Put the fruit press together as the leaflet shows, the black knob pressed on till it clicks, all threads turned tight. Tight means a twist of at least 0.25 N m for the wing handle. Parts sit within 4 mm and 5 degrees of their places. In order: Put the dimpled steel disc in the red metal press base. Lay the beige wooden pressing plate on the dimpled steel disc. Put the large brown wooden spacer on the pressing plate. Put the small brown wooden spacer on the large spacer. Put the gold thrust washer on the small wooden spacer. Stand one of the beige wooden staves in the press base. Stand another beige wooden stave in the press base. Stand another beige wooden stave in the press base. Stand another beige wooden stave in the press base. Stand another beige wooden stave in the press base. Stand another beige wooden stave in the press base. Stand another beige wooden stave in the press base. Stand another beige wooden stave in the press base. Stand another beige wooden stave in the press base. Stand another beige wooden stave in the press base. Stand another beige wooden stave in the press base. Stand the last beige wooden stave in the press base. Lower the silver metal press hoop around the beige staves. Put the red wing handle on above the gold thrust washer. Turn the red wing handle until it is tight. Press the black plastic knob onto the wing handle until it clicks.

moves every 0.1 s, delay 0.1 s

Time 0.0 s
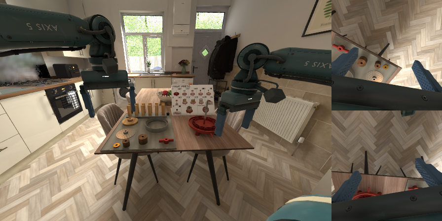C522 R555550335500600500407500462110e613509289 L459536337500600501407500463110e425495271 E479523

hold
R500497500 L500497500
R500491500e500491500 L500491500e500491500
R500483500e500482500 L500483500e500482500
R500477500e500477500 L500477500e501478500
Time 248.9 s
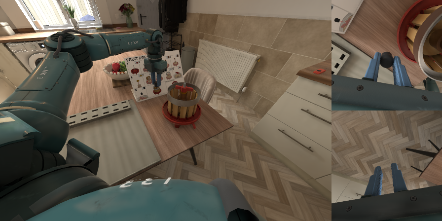C542 R609561287499600501410499543020e630522217 L490577391500600501581500442026e436524339 E526543

L544476486500488500500
L545480486500488500500
L545486487500489499500
L542492488500491500500
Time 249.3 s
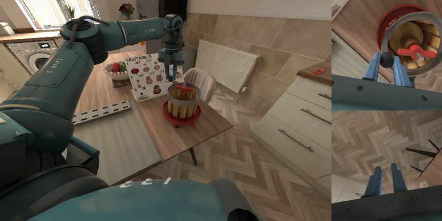C542 R609561287499600501410499543020e630522217 L510567385500600501591500458026e450518339 E526543

L532498490500493500500
L521501493500496500500
L510501497500498499500
hold
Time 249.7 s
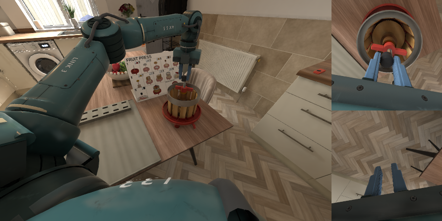C542 R609561287499600501410499543020e630522217 L524565381500600500595500468026e462517338 E526543

hold
hold
hold
L499505500500500501500
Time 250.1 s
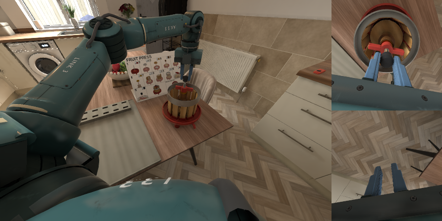C542 R609561287499600501410499543020e630522216 L525565380501600500595499469026e462517338 E526543

L499509499
L499510499
L500507500
L500504500
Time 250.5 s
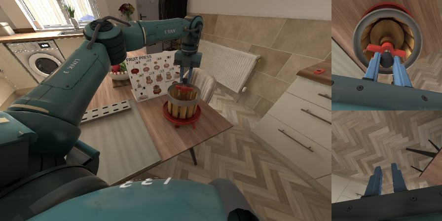C542 R609561287499600501410499543020e630522217 L524568380500600501595500469026e462518338 E526543

hold
hold
hold
L500504500
L500509500
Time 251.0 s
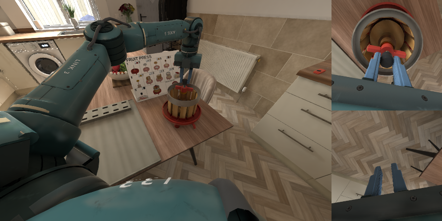C542 R609561287499600501410499543020e630522216 L524569380500600500595500469026e462519338 E526543

L499512500
L499514501
L499515501
L499513500
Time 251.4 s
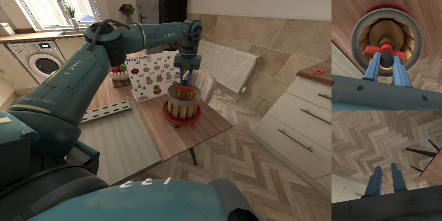C542 R609561287499600501410499543020e630522217 L525571381501600501595500469026e461520339 E526543

L499509500
L499504500
L499500500
L499497500
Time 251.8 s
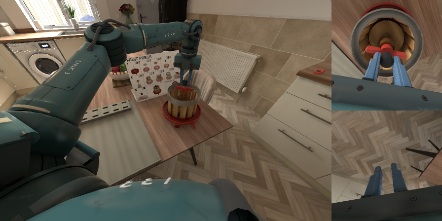C542 R609561287499600501410499543020e630522217 L525570380501600501595500469026e461520339 E526543

hold
hold
L499498500
L499500501500500501519
hold
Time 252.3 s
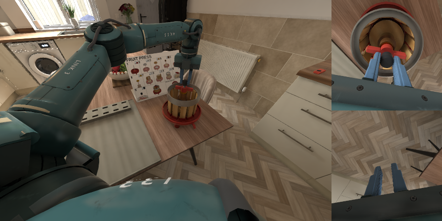C542 R609561287499600501410499543020e630522216 L525570380500600501595500469027e461520338 E526543

hold
hold
L500499499
L500490499
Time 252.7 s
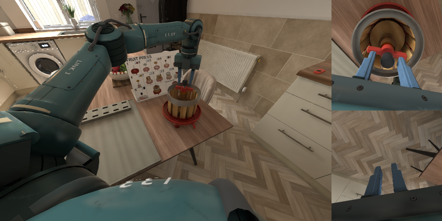C542 R609561287499600501410499543020e630522217 L524570380499600500595501469045e462520338 E526543

L499480498
L495474487
L489474474
L483478464e465481495
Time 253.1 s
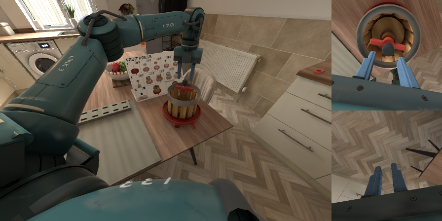C542 R609561287499600501410499543020e630522216 L523562376500600501595501469045e460516337 E526543

L481484457500500500500
L480489454
L480491454
L481492457
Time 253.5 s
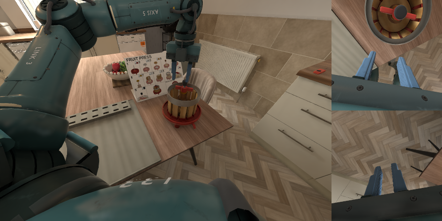C542 R609561287499600501410499543020e630522217 L515555358500600501595501469045e445509335 E526543

L482492460
L487494470
L492497481
L496499490
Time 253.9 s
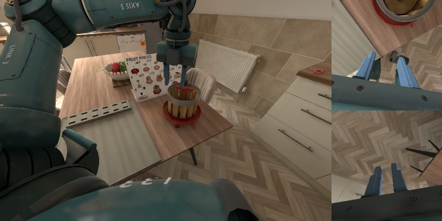C542 R609561287499600501410499543020e630522217 L508552343500600501595501469045e434507332 E526543

hold
hold
hold
hold
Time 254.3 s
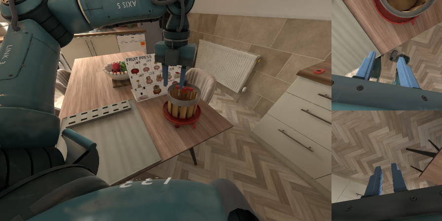C542 R609561287499600501410499543020e630522216 L507552341499600501595501469045e433507332 E526543

hold
hold
hold
hold
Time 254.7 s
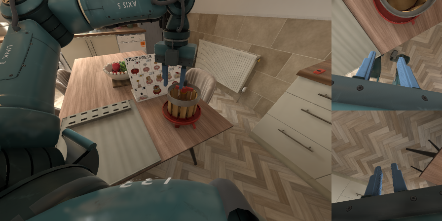C542 R609561287499600501410499543020e630522217 L507552341499600501595501469045e433507332 E526543

hold
hold
hold
hold
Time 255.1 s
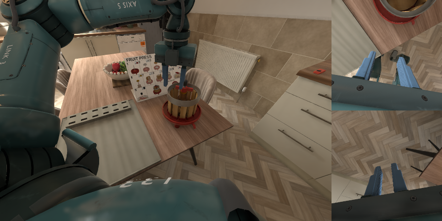C542 R609561287499600501410499543020e630522217 L507552341499600501595501469045e433507332 E526543

done
